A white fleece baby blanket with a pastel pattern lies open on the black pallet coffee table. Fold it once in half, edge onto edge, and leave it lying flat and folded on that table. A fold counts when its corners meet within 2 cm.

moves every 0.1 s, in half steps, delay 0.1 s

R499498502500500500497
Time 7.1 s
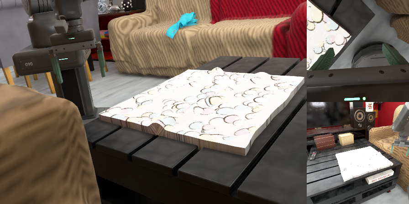C520 R440551455500600500400500490110e429412499

R507498511500496500500
R522498527500488500492
R538498546500478500500
R552498561500470500494
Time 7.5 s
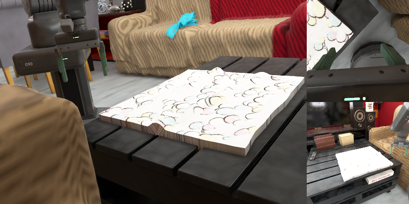C520 R443551459500600500401500484102e431411500

R561500570500466500500
R563500574500464500494
R563500574501464498500
R565500575499464497494
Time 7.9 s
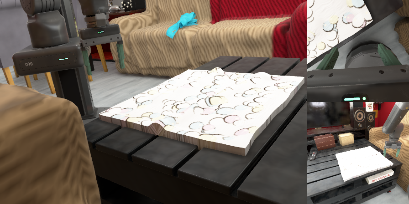C520 R458552475500600500410500457090e441410512

R565502575500464500500
R563502574500464500495
R564502572501466498500
R563502574501466498494
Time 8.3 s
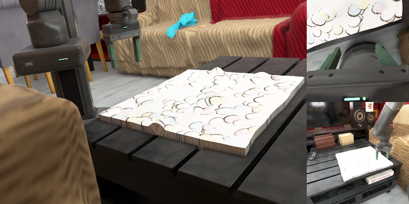C520 R471552489500600500422500437079e447410521

R563504574500464500500
R563504574500464500494
R563504574501464498500
R563506574501464498494
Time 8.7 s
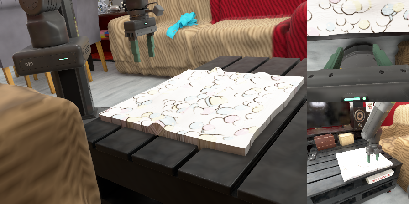C520 R485553505500600500442499419067e454411532

R564508572500464500500
R564508572500464500495
R564508572501464498500
R563510574501466498494
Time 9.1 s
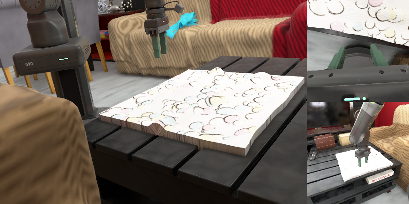C520 R499555521500600499465499406056e461414543

R561512573502466501500
R562514571500464500495
R562516569501464498500
R560520568501466498497
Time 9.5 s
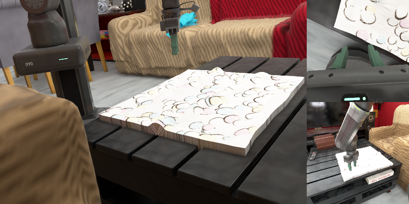C520 R514558538500600500495500400045e469421556

R550518557500472500500
R537514543500480500500
R521508524501488498500
hold
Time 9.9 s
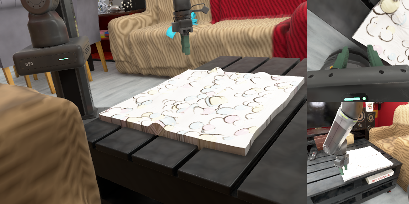C520 R522562548500600499510499400042e473425562

R500500500
R498498499500500500500
hold
R500510500500498500500
R499526502497496501500
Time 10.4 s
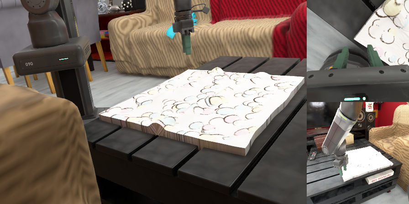C520 R523563548500600500512500401042e474426562

R500544504496494500500
R501558505494492499500
R500566504494494499500
R498566503
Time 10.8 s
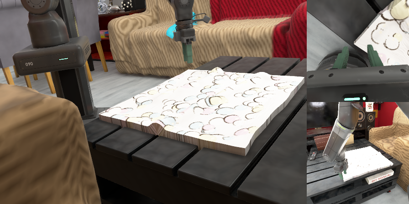C520 R523573549500600496516496401042e478432564

R499554502498498499500
R500540500
R500524500
R498512499501500498489
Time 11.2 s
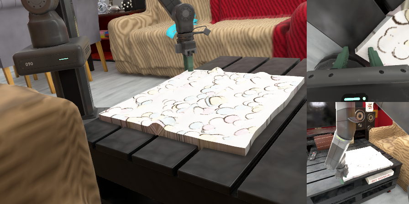C520 R523583549500600494517494402042e483442566

R500512496
R501510491502500501479
R501510487
R500510484500500500470
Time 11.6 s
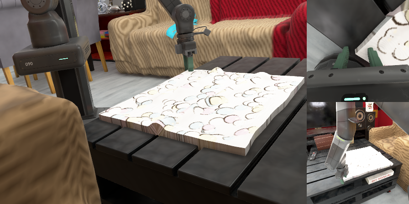C520 R524583548501600495517495402031e483442565

R497510489
R496510491502500501494
R498510487502500501494
R498510487
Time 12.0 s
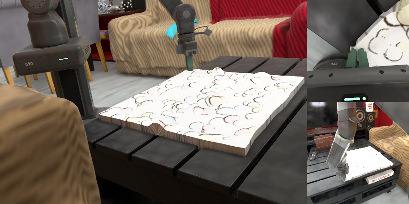C520 R524583546501600495517495402002e484442563

R497512489
hold
hold
R494508494
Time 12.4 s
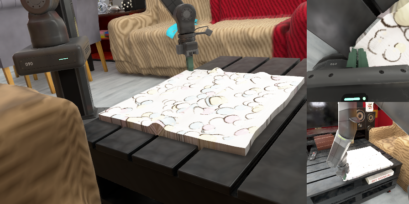C520 R524583545501600495518495402002e484442562

R491490488
R483466481
R474434473500504500500
R470418468500508500500
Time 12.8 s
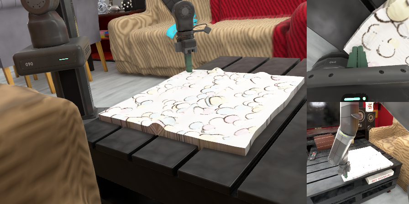C520 R522578542501600495517495402000e482439561

R481446477500508500500
hold
R498500499
hold
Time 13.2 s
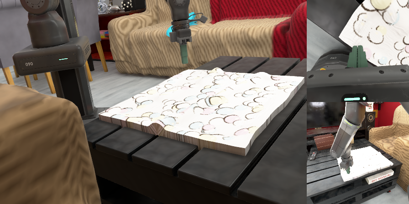C520 R519569539501600495513495401000e476430558

R500500500500500500540
R505506512500498500540
R510516527500496500540
R512522535500496500540
R512526535500496500523
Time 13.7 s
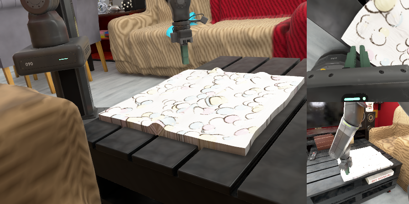C520 R520571541501600495514495401019e477431560

R511530532498496499500
R509536528
R506536517
R502536508
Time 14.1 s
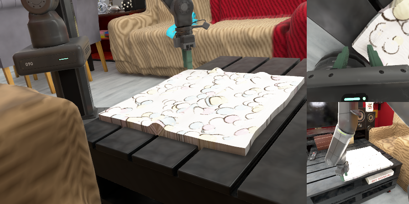C520 R523578548501600494517494402042e481437565

R501526503
R500514500501500498490
R500504496
R501502491502500501479
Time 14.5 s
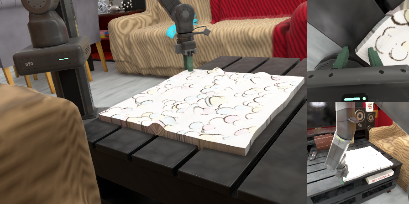C520 R523583549501600494517494402042e483442566

R500502488
R500504488500500500490
R499502486
R498502487500500500495
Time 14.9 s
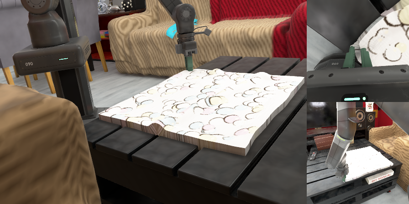C520 R524583547501600494517494402011e483442564

R501502487502500501495
R500502488
R499502490
hold
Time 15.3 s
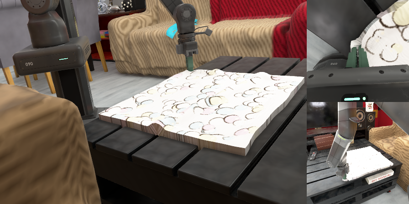C520 R524583545501600495517495402003e484442563

hold
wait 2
R492482490
R483456481
R475430471500504500500
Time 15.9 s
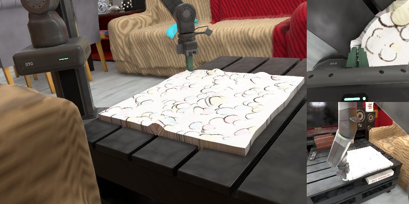C520 R524582544500600495517495402003e483441562

R469416466500508500500
R463412460501516498500
R458414457501520498500
R453418449500524500500
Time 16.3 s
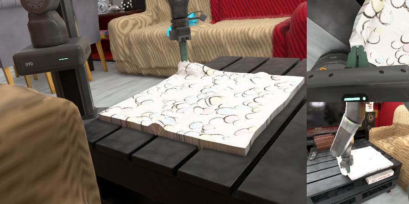C520 R518565537501600495511495401003e474426557

R451422446500526500500
R447428441502528501500
R443434439502530501500
R441442435500532500500
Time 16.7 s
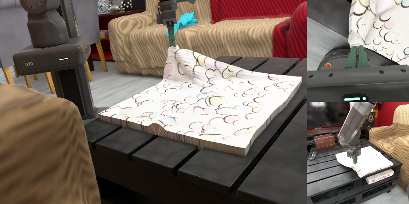C520 R506547524500600496489496401003e457410548

R436450432500534500500
R433460428500536500500
R432468426502536501500
R431480425502536501500
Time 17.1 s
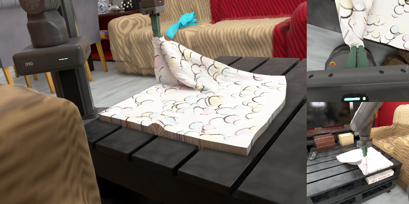C520 R492537509500600497464497407003e446403540

R431490425500536500500
R431502425500536500500
R432512426501536498500
R431526427501536498500
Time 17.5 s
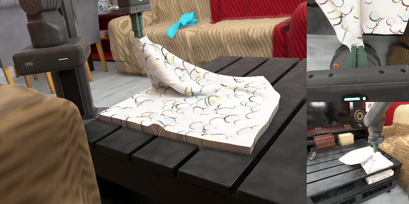C520 R479535495500600498443498418003e440401533

R433534428500536500500
R437544430500534500500
R440552432500532500500
R443560439500530500500
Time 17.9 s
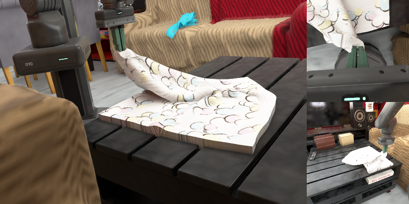C520 R465543480500600499424500435003e439405520

R450562447500526500500
R462552462500520500500
R474538473500514500500
R486520487500508500500
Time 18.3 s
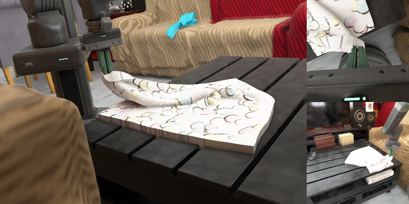C520 R455555468500600500413500451003e440413506

hold
hold
hold
hold
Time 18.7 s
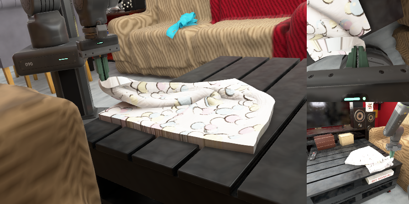C520 R453558466500600500411500454003e441415503

R497498501
R497496501
hold
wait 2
R491514495
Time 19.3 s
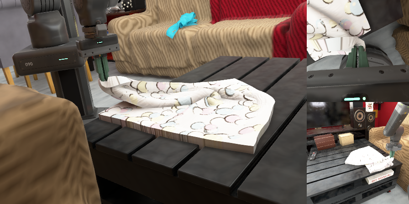C520 R453558466500600500411500454003e440415503

R484530488
R478546482
R477554480498502499500
R477558480
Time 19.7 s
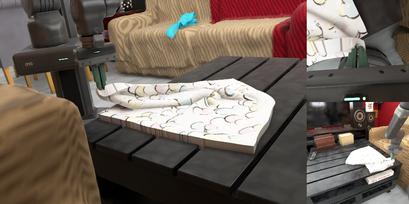C520 R449567463500600500411500455003e442422496

R481554482
R485542486
R491530492
R495514497
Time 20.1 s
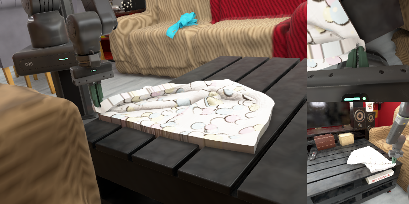C520 R446576460500600500411500455003e443429490

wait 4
R499498502500500500519
hold
hold
hold
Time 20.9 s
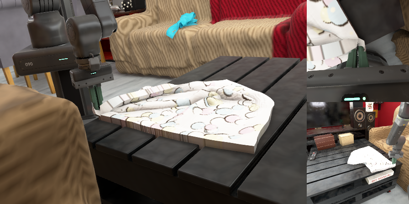C520 R446577460500600500411500455003e444431489

hold
hold
R500496500
R502478501
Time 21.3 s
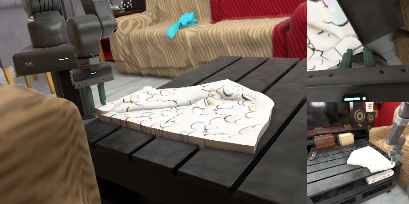C520 R446577460500600500411500455022e444431489

R505454503
R520432509500498500500
R538422518500496500503
R561428526500490500500
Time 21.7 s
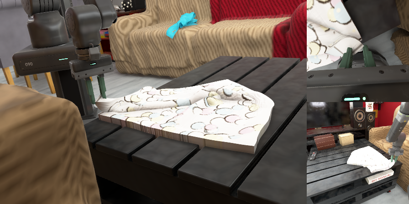C520 R448569460500600500411500455022e442424494

R577442531500486500505
R588458535500482500500
R592472537500482500500
R595482540500482500500
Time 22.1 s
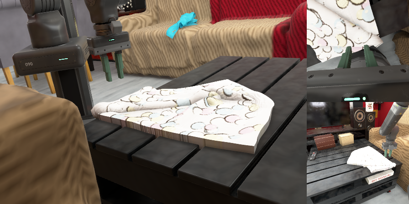C520 R467556468500600500417500445027e447416509

R596490538500482500504
R596496538500482500500
R596500538501482498500
R597504541501482498500
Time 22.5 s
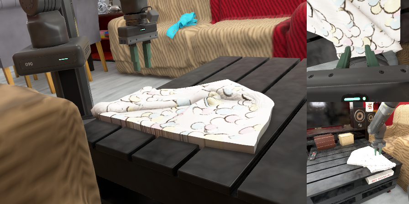C520 R485554475499600499424499435031e454418515

R598506539501482498504
R596508538500482500500
R596510538500482500503
R595512540499482497500
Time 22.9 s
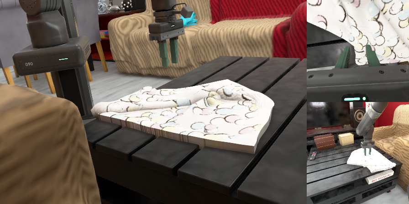C520 R506555483499600500433499426035e463424522

R595512540499482497500
R595512540500480500500
R594514537500482500504
R593516536501484498500
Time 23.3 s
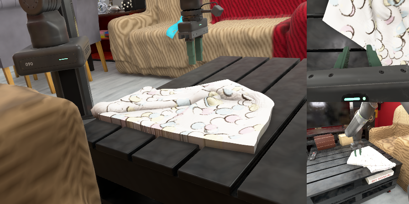C520 R527558491499600500444499417038e473433528

R588516535501484498500
R572512531
R552508521
R526504511
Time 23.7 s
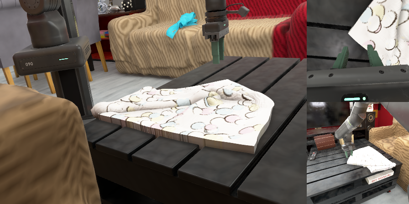C520 R545562498499600500453500412042e482445533

R507502504
hold
R500496500
R500500500
R503518499497500501500
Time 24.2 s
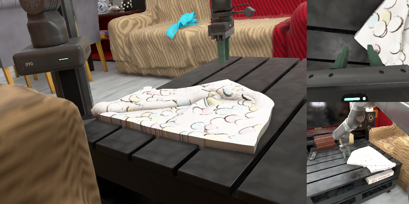C520 R549563500500600500453500412042e483447534

R504544500495502501500
R504566500494504503500
R504578500494504503500
R503570499
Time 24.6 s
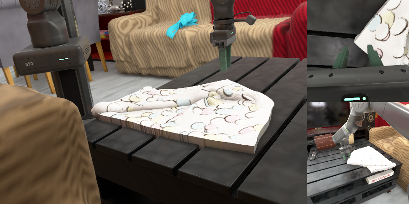C520 R550571500498600497452497412042e486454534

R500552500
R498526499
R497512501498500499489
R497502498
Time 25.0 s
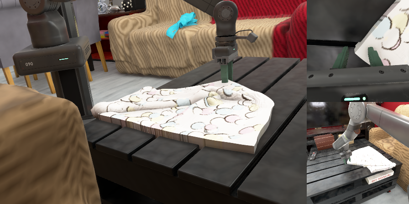C520 R550583500497600495451495413042e489463534

R495502493500500500479
R493502489
R492502490503500499478
R491502492
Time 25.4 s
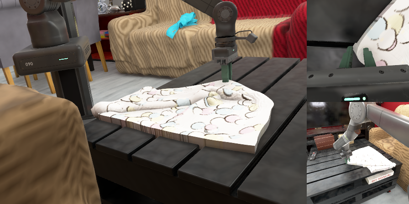C520 R550583498498600495451494413021e489463533

R492502490500500500495
R492502490500500500495
R492502490
hold
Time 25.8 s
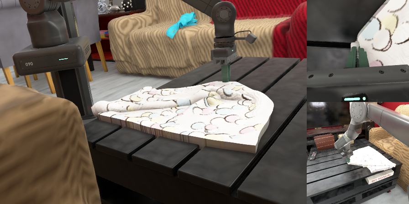C520 R549583496498600495451495413004e488462532

hold
hold
R495482488
R492458474
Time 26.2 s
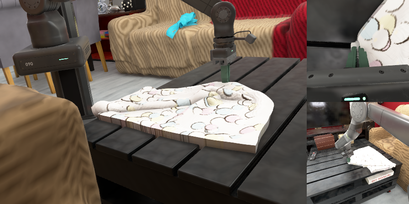C520 R548582495498600495451495413004e488462531

R492432458497496498500
R492420447490492497500
R492416435487490495500
R490420427485488494500
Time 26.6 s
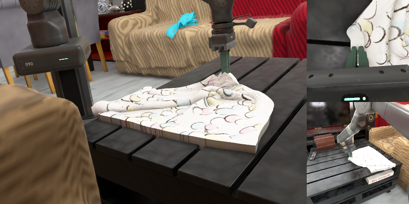C520 R547568486500600491454492411003e485454528

R489426420483484493500
R489432412482482492500
R489442408480482491500
R489450403480482491500
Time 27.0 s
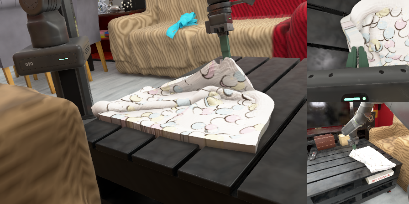C520 R544553467508598479464483408003e478444523

R489460401477480491500
R488466398476478490500
R489476396477478489500
R488486393478480490500
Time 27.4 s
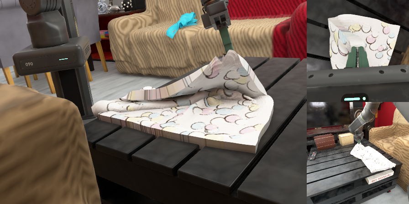C520 R542545446518592466477470407003e473440516

R488500393478480490500
R490510394477478489500
R488522398477480489500
R488530402478480490500
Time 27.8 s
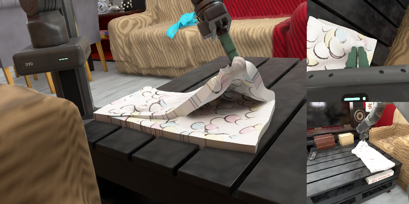C520 R540547423531584455488457411003e469444505

R491540409480482491500
R492546419482484492500
R493542438486486492500
R495530458490490494500
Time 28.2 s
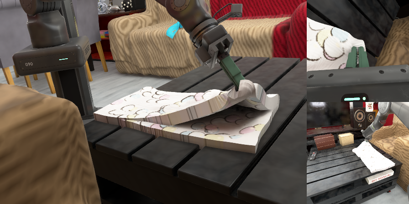C520 R538556404542575449496446416003e467456494

R496514479
hold
hold
hold
hold
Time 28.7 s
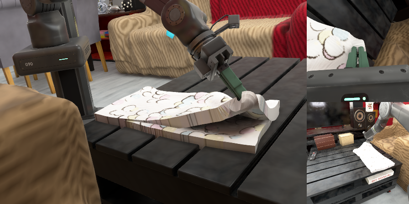C520 R537559400545573448498443418003e466462490

R500498500
hold
R499498502
hold
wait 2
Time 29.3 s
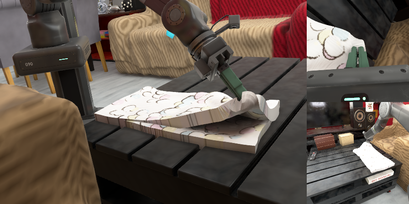C520 R538559400545573448498443418003e466462490

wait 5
R496516486498500499500
R495536469497498498500
R494554459
R494558462
R494552471
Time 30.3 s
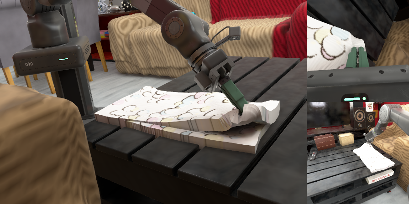C520 R537566394546572448498442419003e466471487

R496536479
R497514489
hold
hold
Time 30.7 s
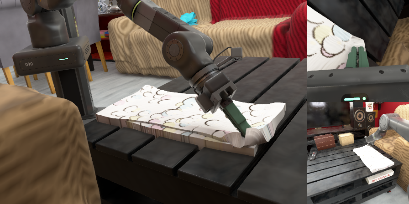C520 R536575389546572448498442419003e466481484

R499498502500502500500
hold
hold
hold
